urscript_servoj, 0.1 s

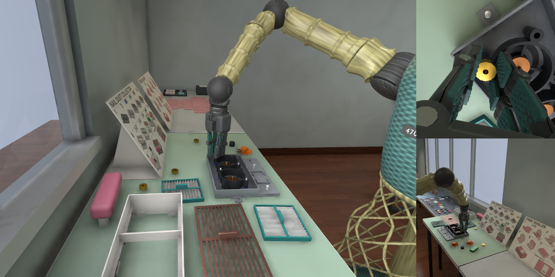R joints 128 45 32 115 -75 -55 12, 664 -284 62, 0 0 -100, -65 76 0, 21. Torso joints 570. Base. Camera 797 507 426, -12 -92 -36, -99 11 4
servoj([2.2274, 0.7820, 0.5646, 2.0056, -1.3133, -0.9539, 0.2024])
rq_move(208)
set_torso([0.570])
set_base([0.000, 0.000, 0.0000])

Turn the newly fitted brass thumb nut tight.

servoj([2.2568, 0.7420, 0.5193, 2.0072, -1.2811, -0.9210, 0.6493])
rq_move(216)
set_base([0.000, 0.000, 0.0002])
